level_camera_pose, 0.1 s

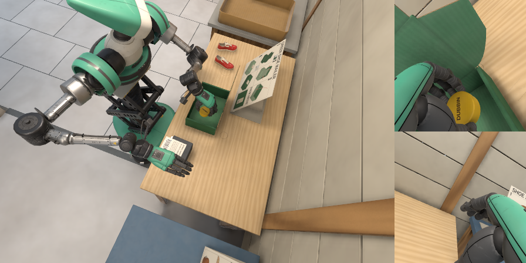R -10 819 234, 52 85 -6, 76 -49 -42, 96, tips 15 -12 123, 21 106 124, 4 106 125, -13 107 122, -28 104 102. L 110 903 531, 0 100 0, -93 0 36, 46, tips 15 -15 124, 21 -76 125, 4 -77 125, -12 -71 122, -27 -73 109. Base. Camera 1840, 7 91 42, 100 -8 0
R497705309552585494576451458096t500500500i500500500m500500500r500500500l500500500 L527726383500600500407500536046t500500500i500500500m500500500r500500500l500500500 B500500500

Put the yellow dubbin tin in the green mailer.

L527727383500600500407500536031t500485498i500507499m500507499
